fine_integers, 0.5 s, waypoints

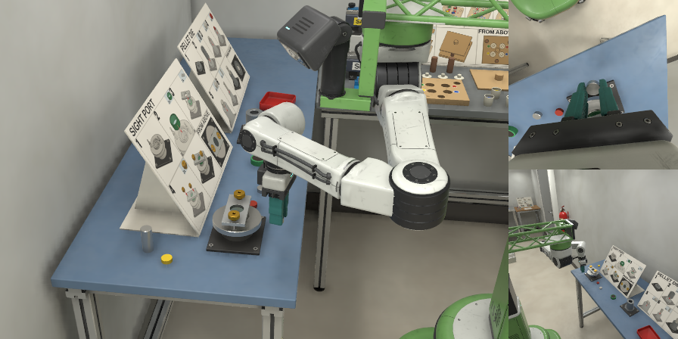R 540 165 85, 0 1 -100, 15 99 1, 24. Base. Camera 386 1272 886, 16 -84 -52, -98 -19 0
54036,16510,8535,2356,31282,89,2351,0,0,0

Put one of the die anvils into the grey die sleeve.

57428,5178,12141,4251,31131,63,10,46,73,7
